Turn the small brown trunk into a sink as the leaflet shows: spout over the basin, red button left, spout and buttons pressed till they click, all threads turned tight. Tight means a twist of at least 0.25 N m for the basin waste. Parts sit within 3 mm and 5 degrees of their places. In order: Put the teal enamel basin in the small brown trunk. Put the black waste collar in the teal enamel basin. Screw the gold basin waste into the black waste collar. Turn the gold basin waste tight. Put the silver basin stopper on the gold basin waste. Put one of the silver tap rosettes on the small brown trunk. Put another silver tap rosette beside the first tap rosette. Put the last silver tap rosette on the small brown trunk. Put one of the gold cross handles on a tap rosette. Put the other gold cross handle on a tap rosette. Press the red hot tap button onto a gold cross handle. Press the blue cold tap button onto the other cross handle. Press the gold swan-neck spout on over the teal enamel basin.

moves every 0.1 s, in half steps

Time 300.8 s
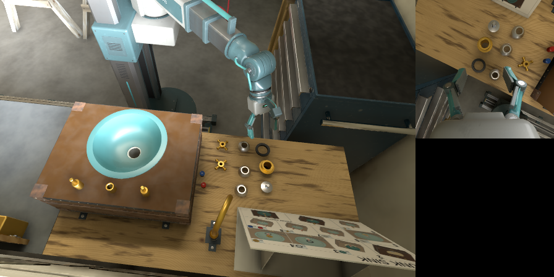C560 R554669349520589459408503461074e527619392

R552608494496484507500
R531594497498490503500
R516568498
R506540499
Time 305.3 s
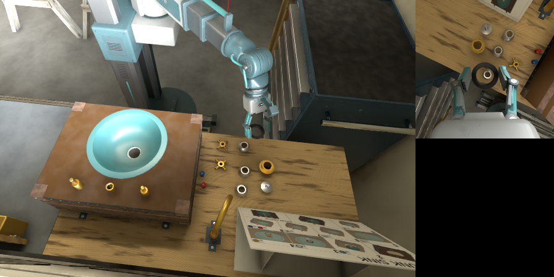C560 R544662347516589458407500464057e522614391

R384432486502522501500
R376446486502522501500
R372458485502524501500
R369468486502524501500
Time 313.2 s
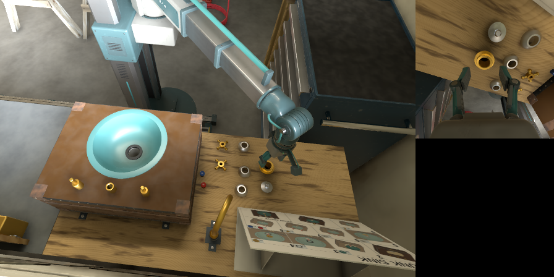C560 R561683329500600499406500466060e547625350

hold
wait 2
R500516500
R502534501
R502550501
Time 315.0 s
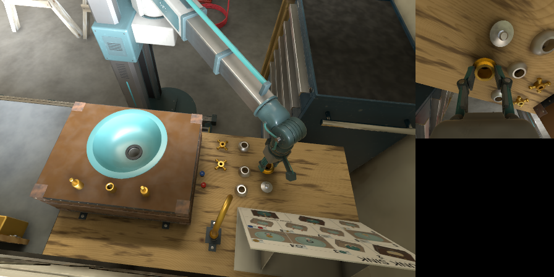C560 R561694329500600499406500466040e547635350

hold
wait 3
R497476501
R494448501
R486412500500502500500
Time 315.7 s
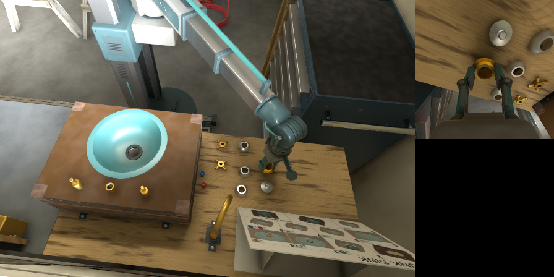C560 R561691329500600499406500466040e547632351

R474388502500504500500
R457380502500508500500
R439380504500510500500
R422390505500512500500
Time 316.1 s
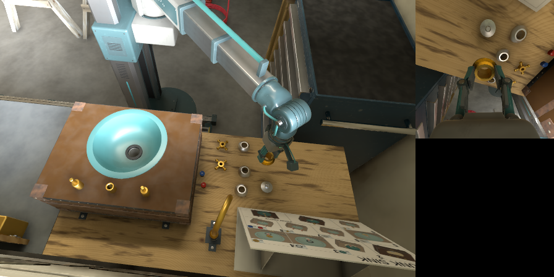C560 R554672330500600499405500470040e541616351

R409402506500514500500
R396414507500516500500
R388426508502516501500
R379436507500518500500
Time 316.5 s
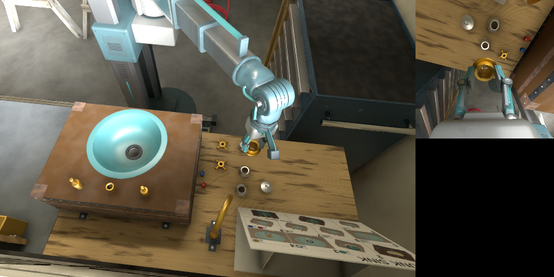C560 R538656331501600499402500478040e526602353

R376444508500518500500
R373452508500520500500
R372458507499520502500
R369464508501520503500
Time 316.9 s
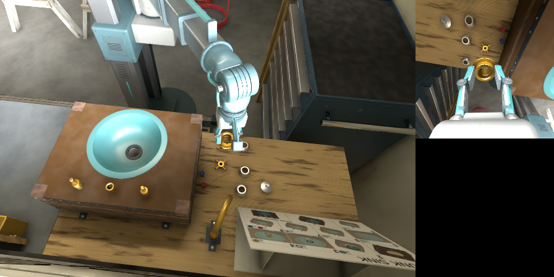C560 R516647332501600499401501489040e506595355

R367468507501520503500
R366470508500520500500
R366472508500520500500
R366476508500520500500
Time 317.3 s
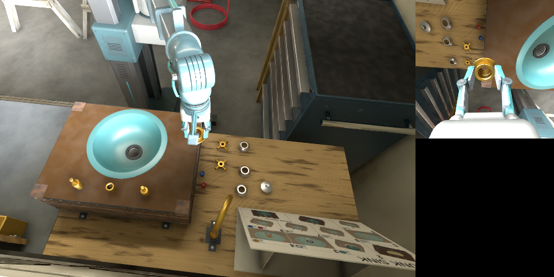C560 R493642333501600499400501501040e487590357

R365480507499520502500
R365488507499522502500
R363496509499522502500
R366510508502520501500
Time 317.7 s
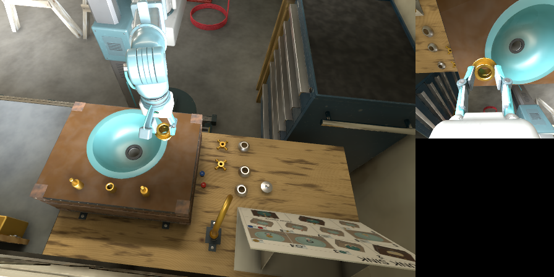C560 R470640334500600498401501514040e467588359

R369526508502520501500
R380550506502518501500
R395572506499516502500
R422594505499512502500
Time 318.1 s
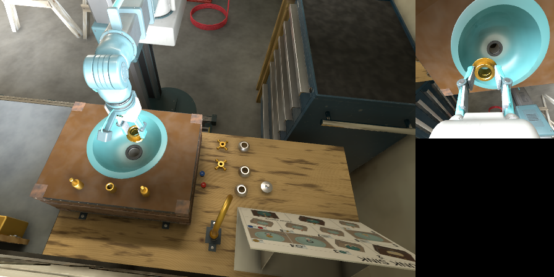C560 R449647335500600499403501524040e449595360

R447606503499508502500
R473592501
R487568501500502500500
R494538501
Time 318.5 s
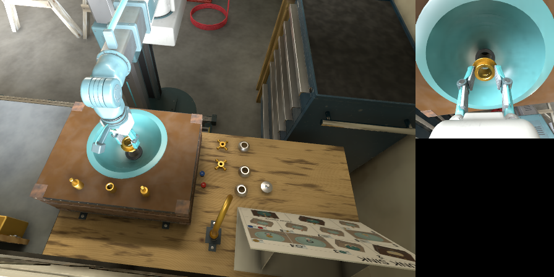C560 R442663335500600499404500528040e443608361

R499520502
hold
hold
hold
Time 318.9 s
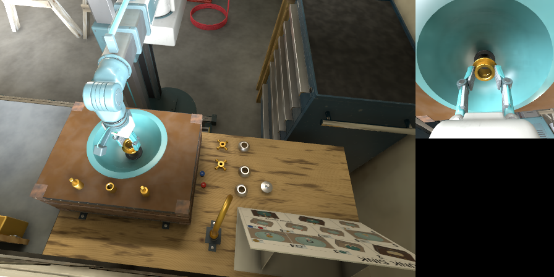C560 R442666335500600499404500528040e443611361

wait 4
R499516497
R499532494
R499540494
R499534497
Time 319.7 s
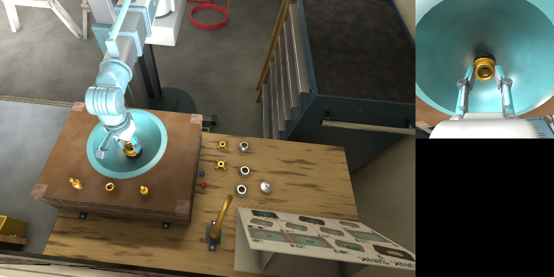C560 R442670335500600499404500528040e443614360

R500524500
R502518501
R500512500
R500508500
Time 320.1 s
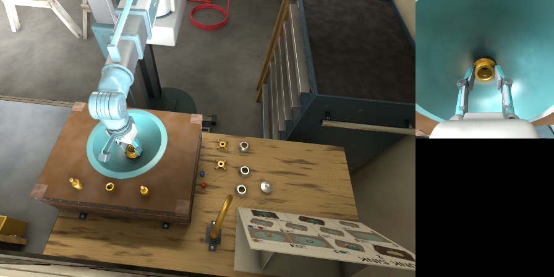C560 R442674335500600499404500528040e443617360

hold
hold
hold
R500502500501544498500
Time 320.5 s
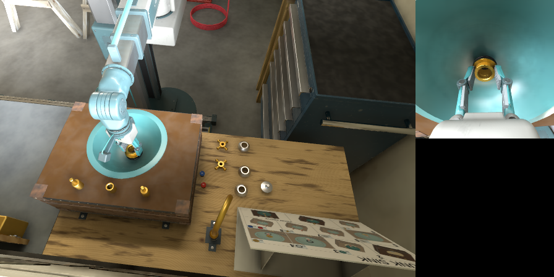C560 R442674335500600499404500529040e443618360

R500502500501588498500
R500502500501622498500
R500502500500630500500
R501502498500632500500
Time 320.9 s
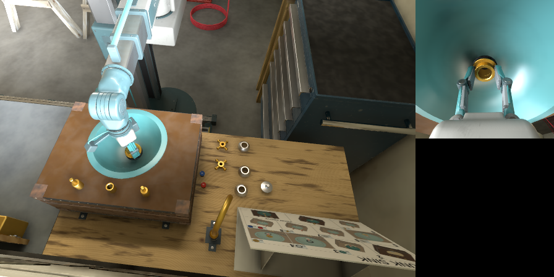C560 R442674335500600499443500582040e443618360

R501502498500632500500
R501502498500634500500
R502502497498634499500
R502502497498634499500
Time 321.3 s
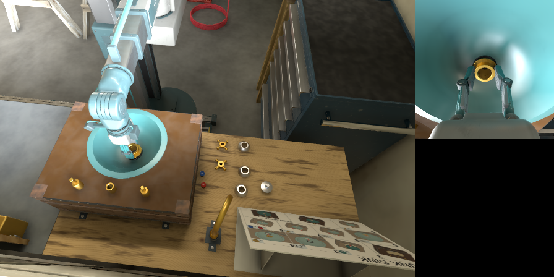C560 R442674335500600500518500598040e443618360

R501502496498632499500
R502502494498632499500
R502500494498632499500
R502500494498634499500
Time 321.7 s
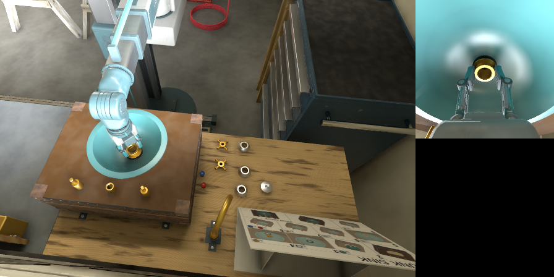C560 R442674336500600500582500557040e443618360

R500500493498634499500
R500500493498632499500
R500500493498632499500
R498500492498632499500
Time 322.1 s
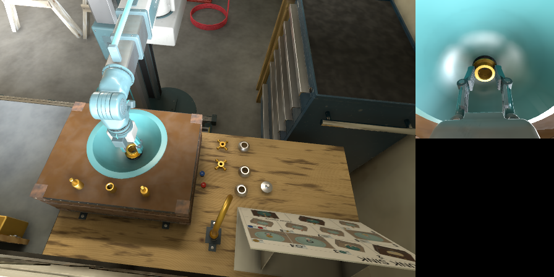C560 R442674336500600500599500483040e443618360

R498500492498634499500
R498500492498634499500
R496500492497634501500
R496500492499632502500
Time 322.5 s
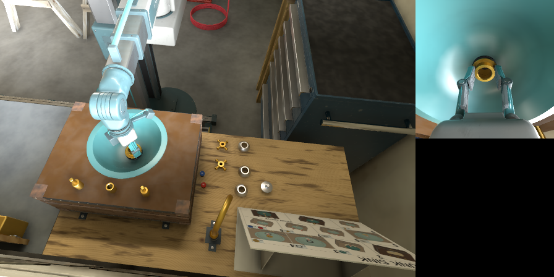C560 R442674335501600500558500418040e443618360

R496500492499632502500
R495500494499634502500
R495500494499634502500
R493500496499634502500
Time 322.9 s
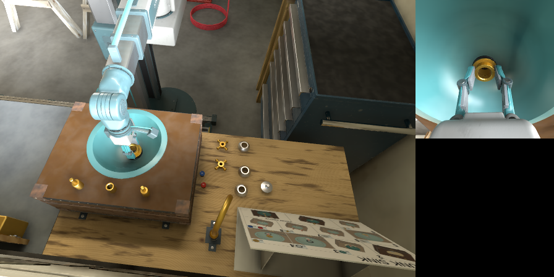C560 R443674335501600500483500401040e443618360

R495500497499632502500
R495500497500632500500
R495498497500626500500
R494498498500590500500
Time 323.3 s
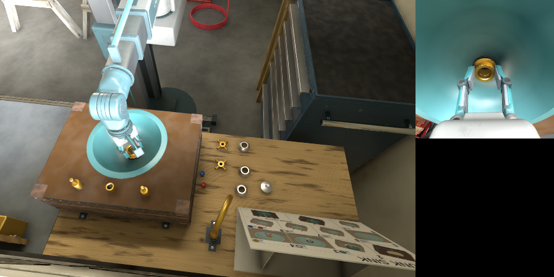C560 R442674335501600499420500440040e443618360

R496498499500548500500
hold
hold
hold
R496500499502500501514
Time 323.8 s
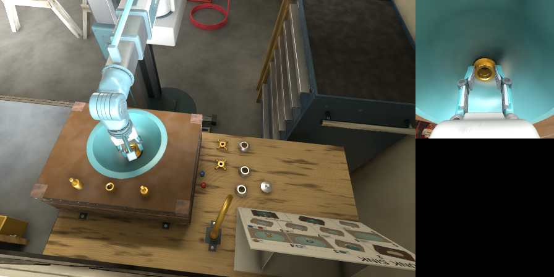C560 R442674335501600499413500451040e443618360

hold
hold
hold
hold
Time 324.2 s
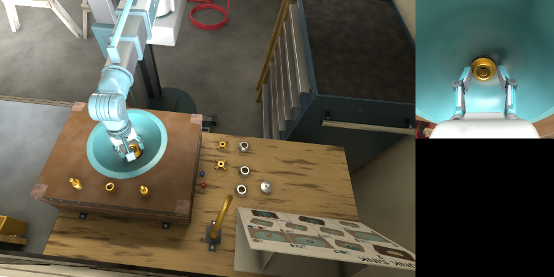C560 R442674335500600500413500451054e443618360

hold
R500500500500492500500
R500500500500452500500
R500500500500408500500
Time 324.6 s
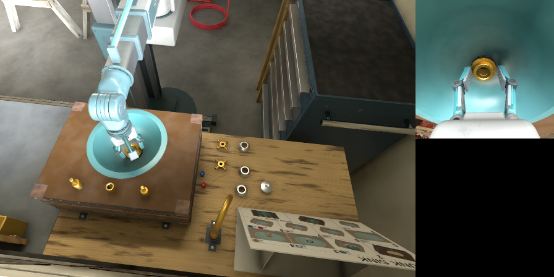C560 R442674335500600500421500439054e443618360

R500500500500374500500
R500500500500362500500
R500500500500360500500
R500500500500358500500
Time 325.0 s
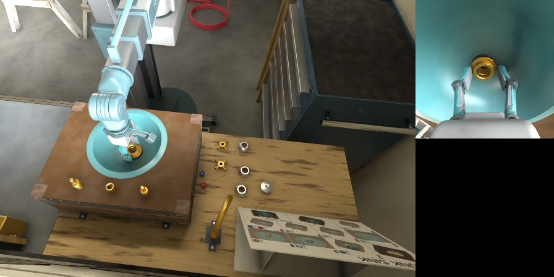C560 R442674335500600500488500401054e443618360

R500500500500358500500
R500500500500358500500
R500500500500358500500
R500500500500358500500
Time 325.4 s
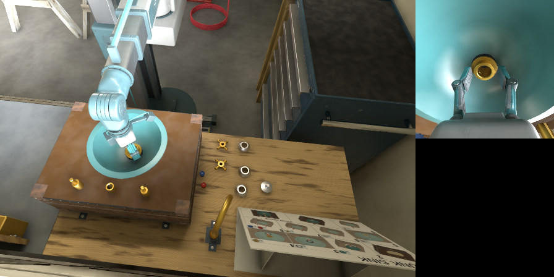C560 R442674335500600500566500425054e443618360

R500500500500358500500
R500500500500358500500
R500500500500358500500
R500500500500358500500
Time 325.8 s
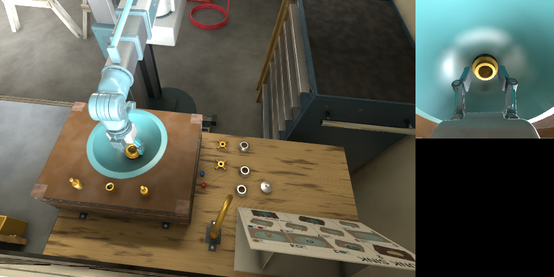C560 R442674335500600500600500499054e443618360

R500500500500358500500
R500500500500358500500
R500500500499358502500
R500500500499358502500
